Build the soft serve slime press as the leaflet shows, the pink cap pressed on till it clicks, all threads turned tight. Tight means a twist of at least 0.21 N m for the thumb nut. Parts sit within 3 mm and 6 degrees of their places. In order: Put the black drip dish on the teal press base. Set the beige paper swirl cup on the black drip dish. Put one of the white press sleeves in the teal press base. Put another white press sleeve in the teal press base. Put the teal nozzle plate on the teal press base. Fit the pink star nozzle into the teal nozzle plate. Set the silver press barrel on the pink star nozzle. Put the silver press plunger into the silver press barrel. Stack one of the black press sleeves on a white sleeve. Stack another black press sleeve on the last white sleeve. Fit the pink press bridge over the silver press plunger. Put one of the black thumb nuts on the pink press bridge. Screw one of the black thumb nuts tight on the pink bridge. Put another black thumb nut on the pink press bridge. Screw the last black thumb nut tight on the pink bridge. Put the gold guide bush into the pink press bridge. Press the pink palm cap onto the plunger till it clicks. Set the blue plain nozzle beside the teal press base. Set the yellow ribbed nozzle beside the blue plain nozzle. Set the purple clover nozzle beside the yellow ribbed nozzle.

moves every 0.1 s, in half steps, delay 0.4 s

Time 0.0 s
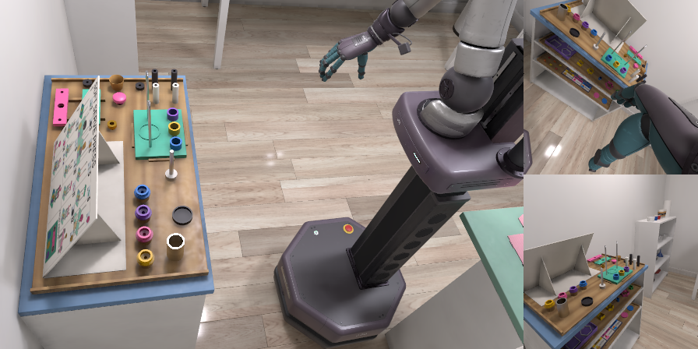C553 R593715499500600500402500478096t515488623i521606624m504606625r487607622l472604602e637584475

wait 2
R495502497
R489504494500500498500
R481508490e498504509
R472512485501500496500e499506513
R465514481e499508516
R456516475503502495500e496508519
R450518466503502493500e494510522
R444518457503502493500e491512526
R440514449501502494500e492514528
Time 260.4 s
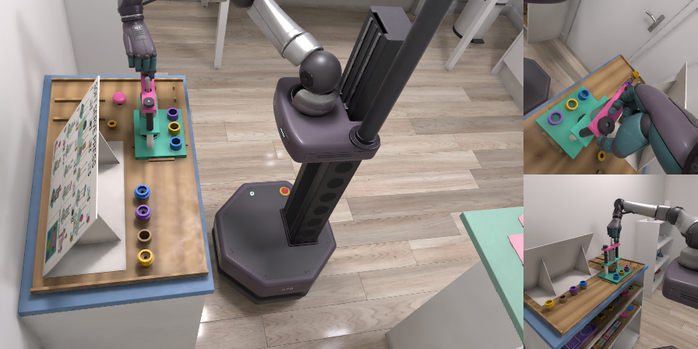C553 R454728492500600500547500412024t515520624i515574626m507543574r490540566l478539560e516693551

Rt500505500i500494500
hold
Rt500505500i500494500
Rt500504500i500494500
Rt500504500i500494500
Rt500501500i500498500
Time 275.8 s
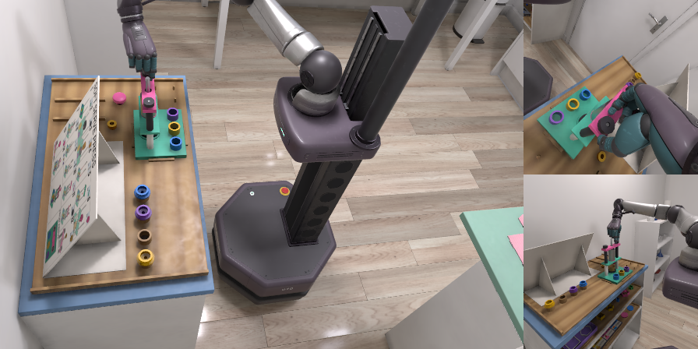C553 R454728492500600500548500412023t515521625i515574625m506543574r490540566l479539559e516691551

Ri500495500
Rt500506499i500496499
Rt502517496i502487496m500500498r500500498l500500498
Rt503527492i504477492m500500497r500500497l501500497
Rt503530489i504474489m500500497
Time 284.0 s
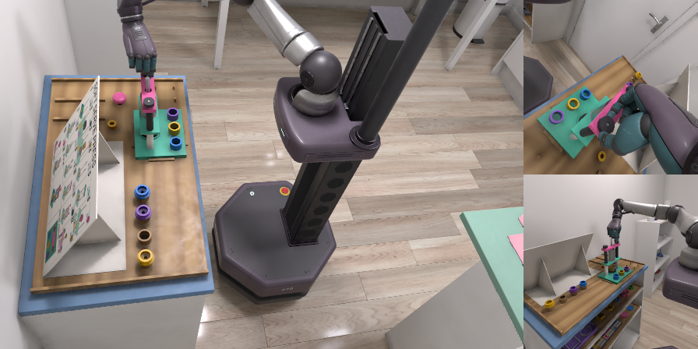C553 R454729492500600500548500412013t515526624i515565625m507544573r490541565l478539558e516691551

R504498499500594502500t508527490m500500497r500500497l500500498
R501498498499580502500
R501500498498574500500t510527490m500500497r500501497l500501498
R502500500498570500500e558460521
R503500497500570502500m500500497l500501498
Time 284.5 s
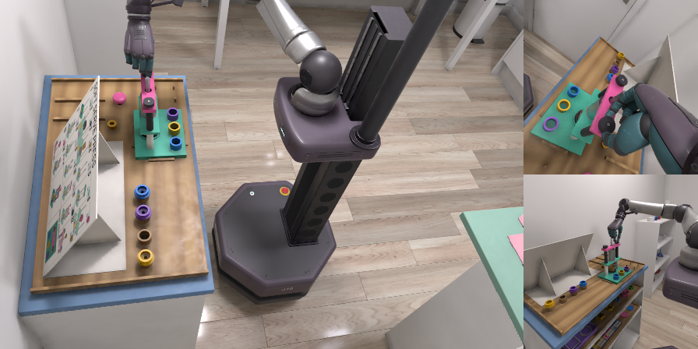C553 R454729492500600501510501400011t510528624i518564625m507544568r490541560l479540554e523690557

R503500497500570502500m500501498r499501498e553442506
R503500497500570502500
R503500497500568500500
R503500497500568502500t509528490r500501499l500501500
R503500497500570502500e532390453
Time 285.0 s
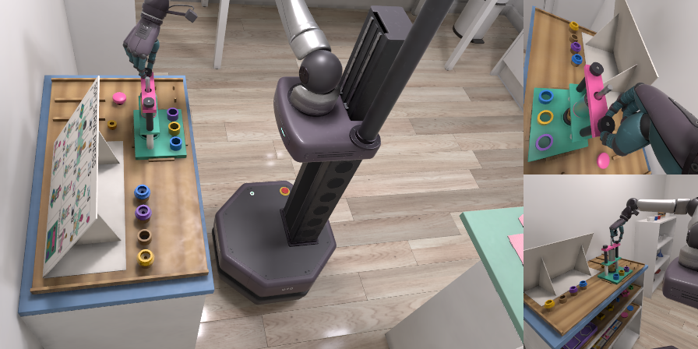C553 R454729492500600501455501411011t513527624i517564625m507544564r490541557l478541552e537682563

R503500497500570502500
R503500497500570500500
R503500497500570500500
R503500497500570502500e503384384
R503500497500570502500
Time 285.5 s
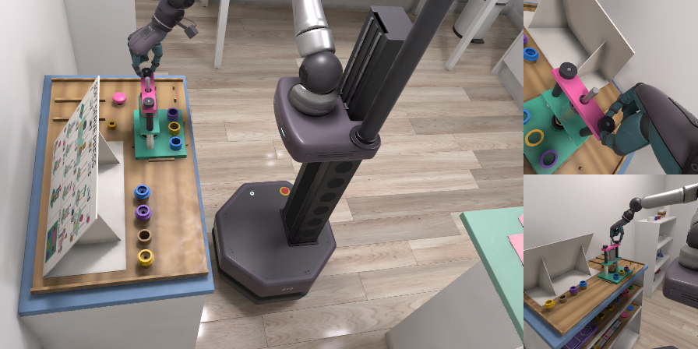C553 R454729492500600501415500447012t514527624i517564625m507545563r490543556l478542551e547662558

R503498497500570502500t509528490
R503498497500570502500e483444401
R503498497502570501500
R501498498502570501500
R501498498502570500500
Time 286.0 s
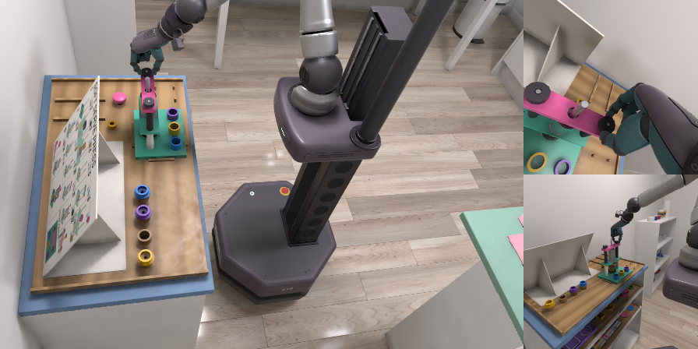C553 R454729492500600500400500498012t514528624i517564625m507545563r490543556l478542551e549637537

R501498496500570500500e457500459
R501498496500570500500
R501498496502570501500
R501498496502570500500e444516474
R501498496502570500500
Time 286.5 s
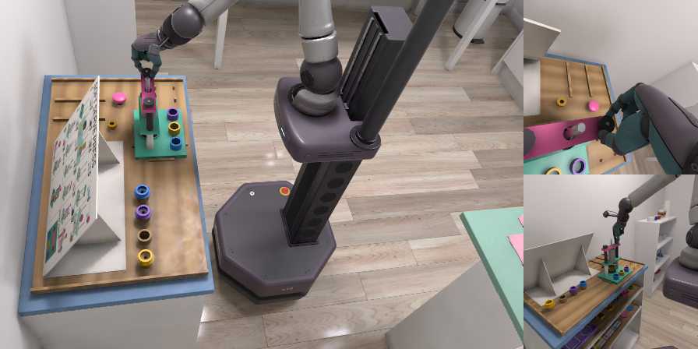C553 R454729492500600500413500549012t516528624i517565625m507545563r490543556l478542551e544628519

R499498496500570500500
R499498496500570500500e443526479
R499496496500570500500
R501496498502570500500
R501496498502570500500e448532482
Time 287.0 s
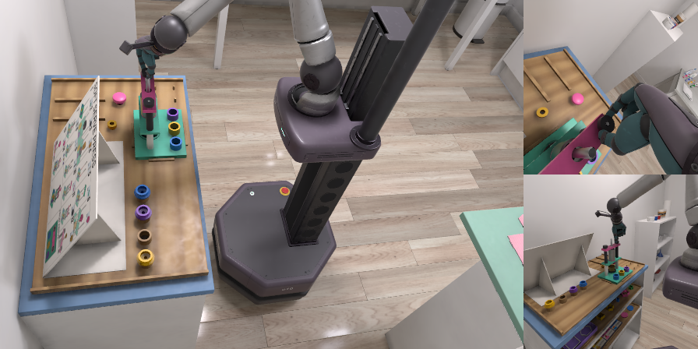C553 R454729492500600500451500587012t516528624i517565625m507545563r490543556l478542551e533630513

R500496498500570500500
R500498498500570500500
R501496498500570500500
R501496498500558500500t509527490e465528490
hold
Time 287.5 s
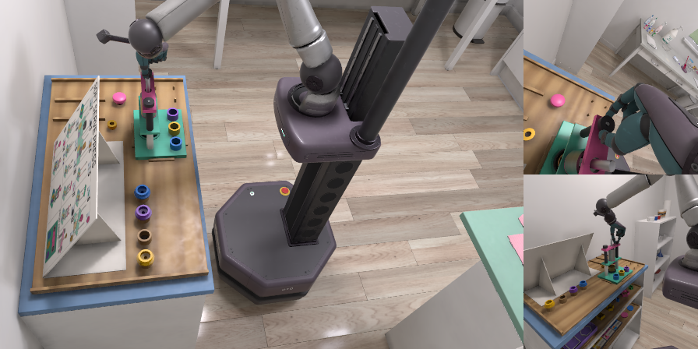C553 R454729492500600500502500600012t516528624i517565625m507545563r490543556l478542551e522636508

R501496498500514498500
hold
hold
hold
Rt505514496i500486496
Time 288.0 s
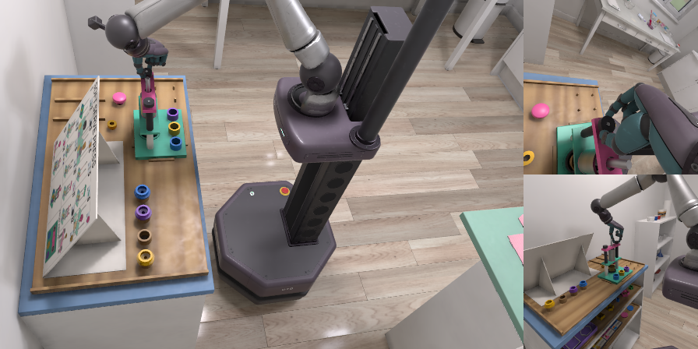C553 R454729492499600501542500591011t515528624i518564625m507545563r490543556l478542551e515641506

Rt499500500i500499500
Rt500498500i500502500
R502498500t501496500i501504500
Rt501492500i500507500m500499503r500499502l500499501
Ri499507499m500500506r500498506l501498505
Rt500496500i498504499m500498507r500499504l500499503
Ri498501500m500500506r500499503l501499506
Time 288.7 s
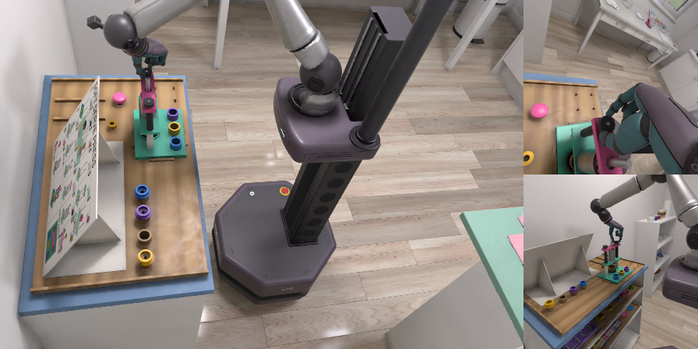C553 R454729492500600500543499590014t514527624i517567626m507545563r490543556l478542551e514642506

R502498501500476500500m500500505r500499505l501499504
R502498501500432500500e535472510
R502498500500392500500m500500502r500500504l500500502
R504498499500372500500l500500501e579448530
R504498499500366500500m500500501
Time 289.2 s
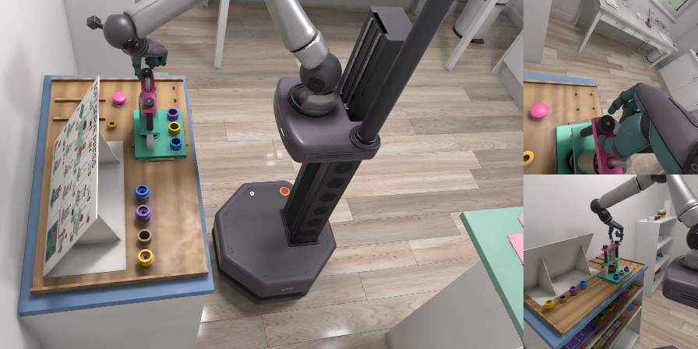C553 R454729492500600500542500591024t515520624i516574625m507543571r490541561l478540556e514642506

R502500500500366500500r500500501e594456541
R502500500502366500500
R504500499500366500500e594480556
R504498499500390500500
R504498501500434502500
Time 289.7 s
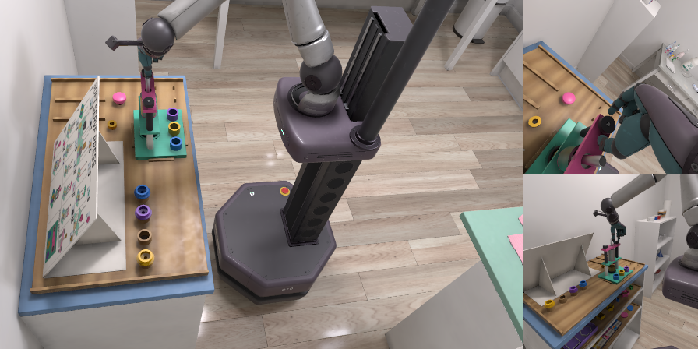C553 R454729492500600500460500592024t515520624i515574626m507543574r490540565l479539559e527633510

hold
hold
R500498500
hold
hold
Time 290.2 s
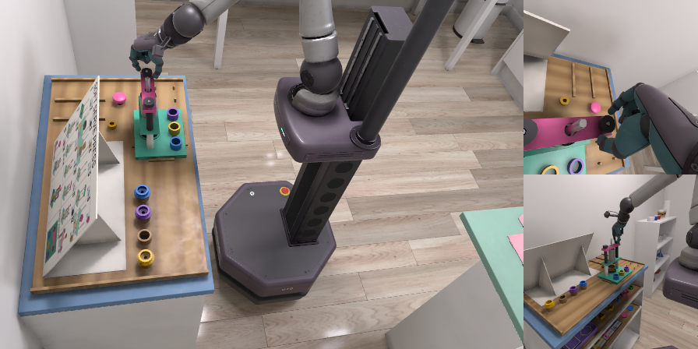C553 R454729492500600501407500535024t515520624i515574626m507544574r490540566l479539559e545628520

hold
R502500501
hold
R503500503
R502500501
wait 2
Rt500504501i499494500
hold
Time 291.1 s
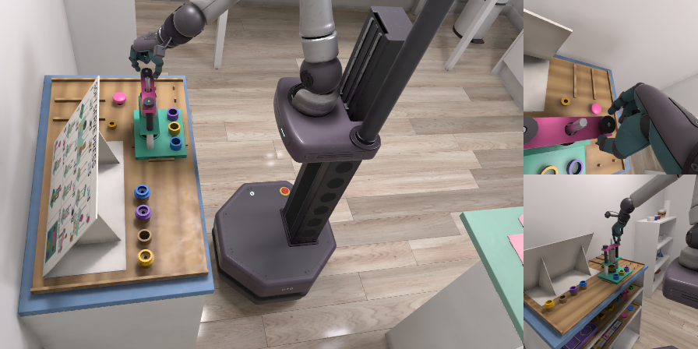C553 R454729492500600501406499535024t515520624i515574626m507544574r490540566l479539559e545628520

Rt500504500i500494499
Rt500505500i500493500
Rt500506500
Ri500501500
Rt500501499i500496499
Rt501511497i502486496m500500499r500500498l500500499
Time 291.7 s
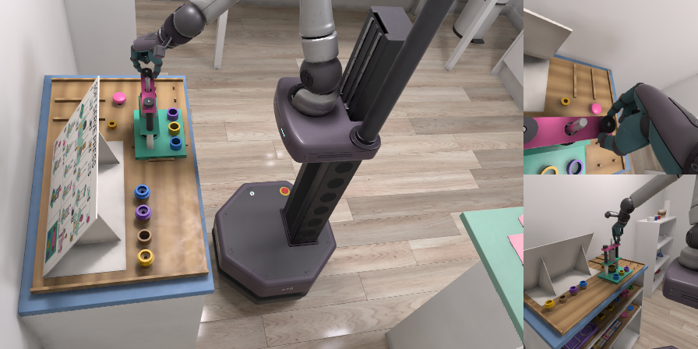C553 R454729492500600501406499535017t515524625i515568625m507544574r490540566l479539559e545628520

Rt502521493i504475492m500500497r500500497l500500497
Rt503528490i506470488l501500497
R502498501498504500500m500500497r500500497
R502498501498524500500t503528490m500500497r500500497l501501498
R502498501500546500500m500500497l501501498
R502498500500560500500m500500497r500500497l500500498e460504470
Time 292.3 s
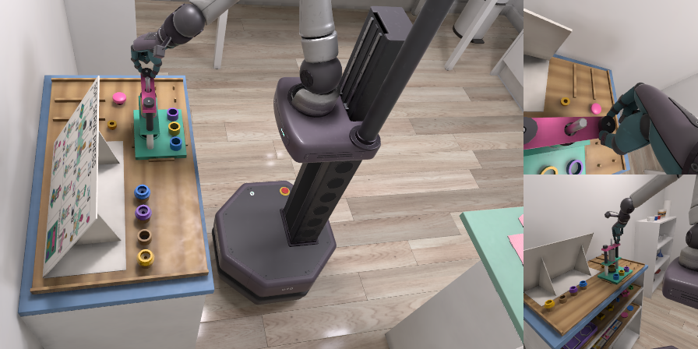C553 R454729492500600501406499535011t515528624i515564625m507544572r490540564l478539557e545628520

R504498501500566500500m500500497l500500498
R505498503500568500500t508528490m500500497r500501497l500500498
R505496503502566500500
R505498503502554500500t510528490m500500497r500501498l500501498e457516484
R504498501500540500500
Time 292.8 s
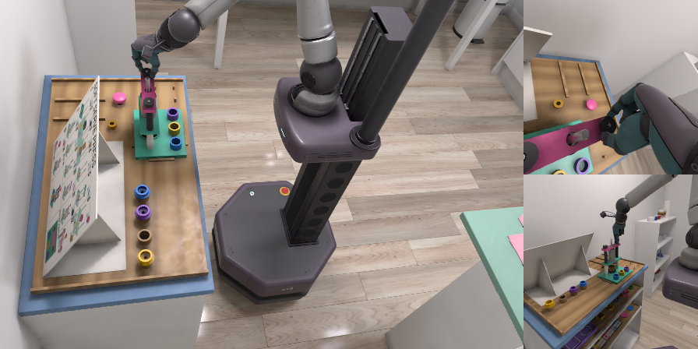C553 R453729491500600500419500559011t510528624i515564625m507544568r490540560l479540554e542628517

R507496502500528500500
R506498501500524500500t512528490i505473489m500501498r499501499l500501499
R506498501500524500500
R504498501500524500500
R504498501500524498500t513528489r500502499
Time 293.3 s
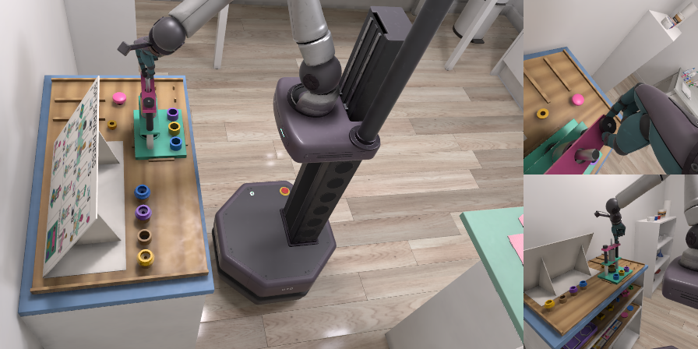C553 R453729492500600500449499586011t509528624i515564625m507544564r490541557l478541551e533631512

R504498501500524498500
R504498501500524500500
R504498499500524500500t515528489
R502498501500500500500
hold
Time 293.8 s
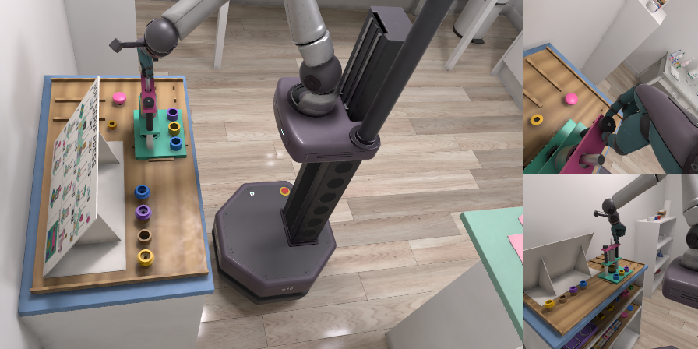C553 R453729492500600501465499594011t510528624i517564626m507545562r490543556l478542551e529632510

Rt516529489
hold
R502498500
hold
R502498500500512500500t516529489
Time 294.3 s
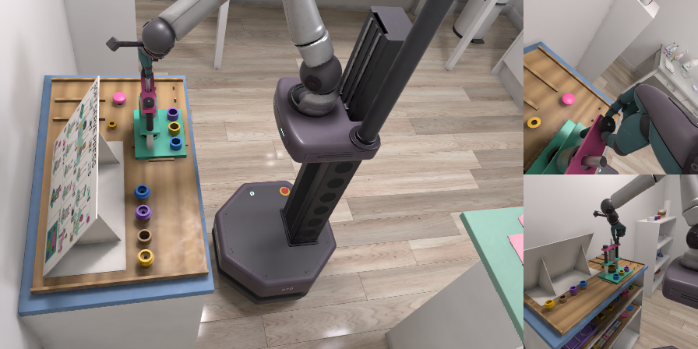C553 R454729492500600501469499595011t511528624i517564626m507545562r490543556l478542551e528632509

R502498500500528500500
R502498500500530500500
R502498500498522500500t518530489
hold
hold
R502498500500502500500
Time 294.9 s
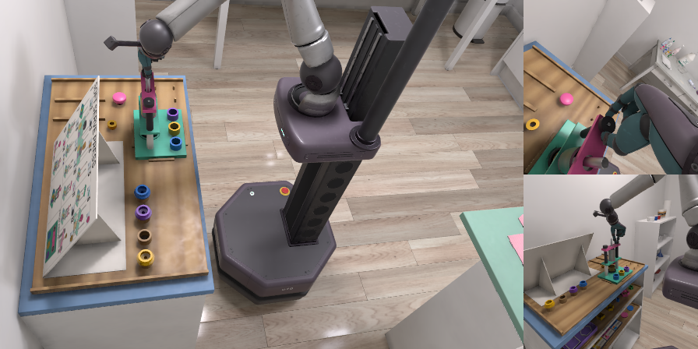C553 R454729492500600501477499597012t511528624i517564626m507545562r490543556l478542551e527633509

Rt515527490i502474490
Rt507513497i500489497
Rt500499500i501500500
Rt500497500i501502500
Rt501495500i501504500
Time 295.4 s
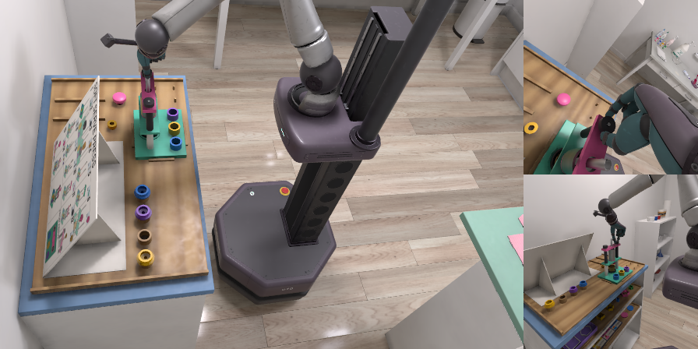C553 R454729492500600501483499599012t512527624i517564626m507545562r490543556l478542551e525634508

Rt502492500i499508500m500499504r500499502l500499501
R502498501t502495500i498508499m500499506r500498506l501498505
Rt502498500i498504499m499500507r500498504l500498504
Rm499500506r500497504l501498504
Rt501501500m499500506r500498504l500499505
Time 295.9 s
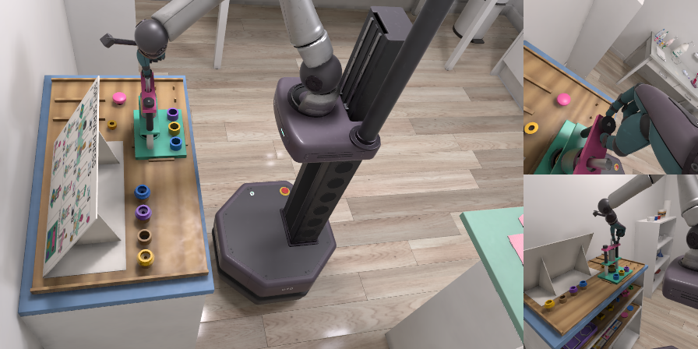C553 R453729492500600501483499599018t512524624i517568626m507545562r490543556l478542551e525634508

Rt501501500
Rm500500502
R502498500m500500501r500500502l501500501
R502480500e505498505
R502456500r500501501
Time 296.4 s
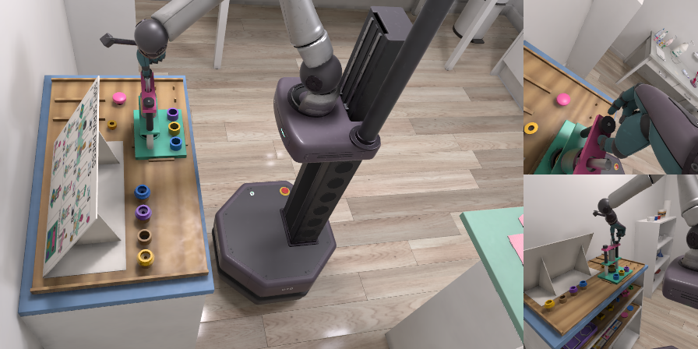C553 R453729492500600501484499599023t514520624i515573625m506544572r490539563l478539558e525634508

R502434501r500501501
R502426501
R502440501
hold
R502488501
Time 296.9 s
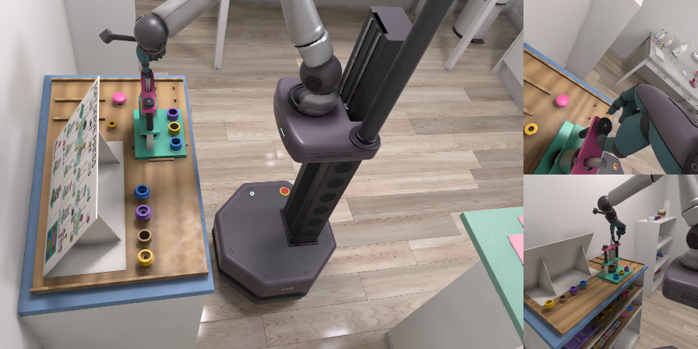C553 R453725492500600501484499599023t515521624i515573625m506544574r490540565l479539559e526633508

hold
hold
hold
Rt500498500i500502501m500500502
Rt500490502i501512502m499502516
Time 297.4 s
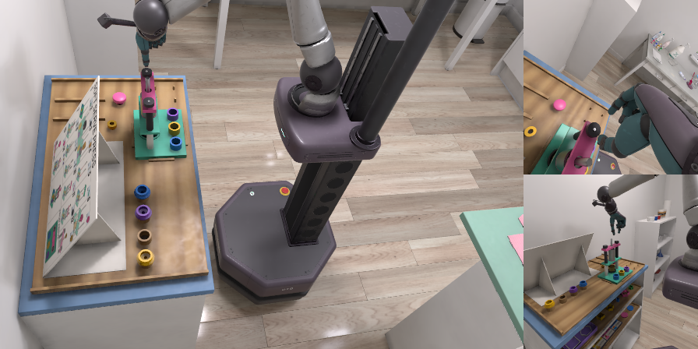C553 R453715492500600501484499599023t515521624i515573625m506544574r490540566l479539559e531630507

Rt500478501i502522501m499516537
Rt500472499i506525499m499549547
Rt501477497i504519497m501558534
Ri506511498m501544514
Rm501523501
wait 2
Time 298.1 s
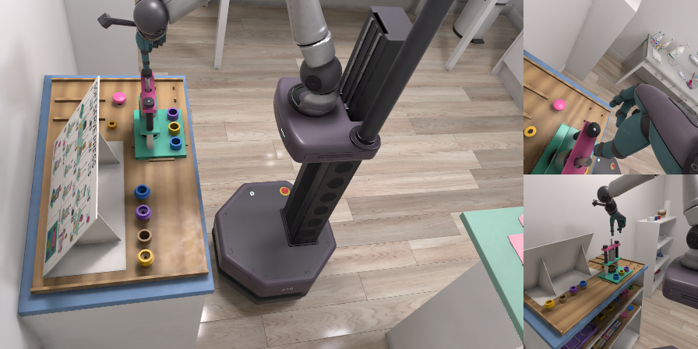C553 R454715492500600501484499599060t515501626i518595627m505559611r490540566l479539559e531630507

hold
hold
hold
hold
hold
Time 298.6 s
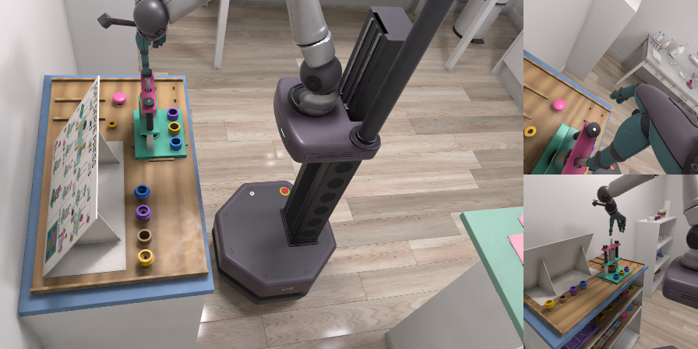C553 R454715492500600501484499599096t515488623i524606624m506607625r490540566l479539559e531630507

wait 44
R496488499500490500500t500508501i500496501m500495500
R489478498500480500500t500517501i500488501m500488500e510496508
R481480496500468500500t500516501i500487501m500488500e511496512
R474490496500460500500t499514500i500489500m501488500e510500514
R470500495500456500500t499514500i500490499m501488500e508502515
R470506495500454500500t500507500i500489500m500488500e506502517
R472512496500454500500t500507500i500488500m500488500e507502519
R474516496500454502500i500499500m500499500e505504521
R476520495500452502500t501513499i499497500m500497500r500500498l500501499
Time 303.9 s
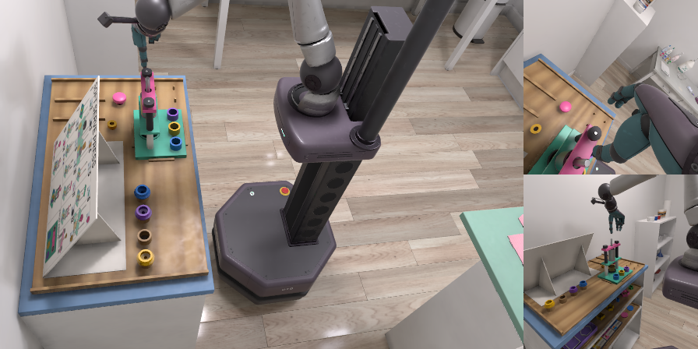C553 R450713491500600501468499595072t515505624i524592626m506594625r490540566l479539559e533629508

R476520495500452500500t500501500i500498500r499500500l500501500
R478522495498454500500t501510499i500491499m500491499r500500498l500500499
R480522494498454500500t500496501i500497500m500496500r500500501l500500501
R483524496500454500500t500507499i500497499m500497499r501500500l500499500e498516533
R483524496500454500500t499495501i500502501m500501501r500500501l500500501
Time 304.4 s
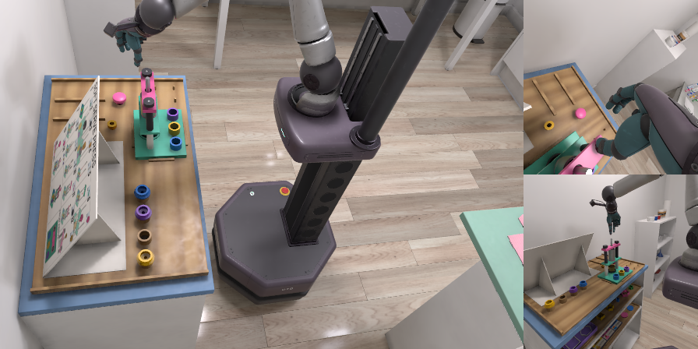C553 R444716490500600501436499577049t515517624i524581625m506582625r490540566l479539559e534630512

R483526496500454500500i500501500
R483528496498454500500
R484528494499452502500t500497500
R486528495500454502500e490532546
R486528495500454500500
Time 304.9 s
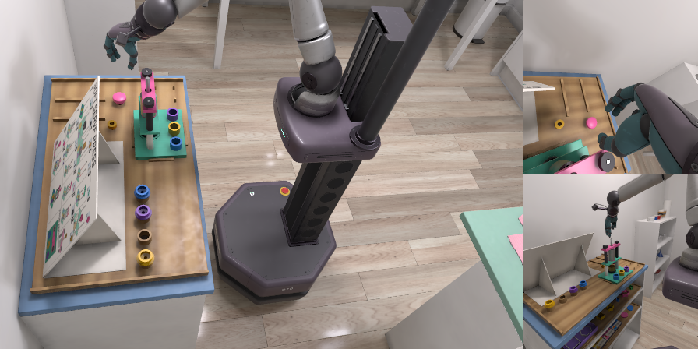C553 R439721489500600500413500549037t515523624i523575625m506576625r490540565l478539559e534633519

R486528495500454500500
R486528495498454500500
R488530495498454500500
R490530494500454500500e483564558
R490530494500452500500
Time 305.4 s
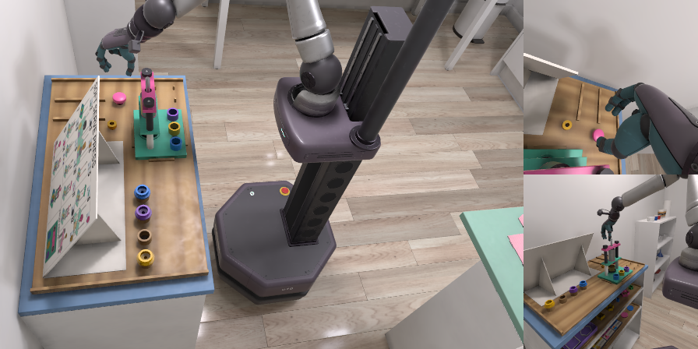C553 R435728487500600500401500515044t515517625i523576625m506577626r490540566l478539560e532639528

R490530494500452500500
R492530494500452500500
R492530494500454502500
R494530493500454502500
R494532493500454500500e478594536
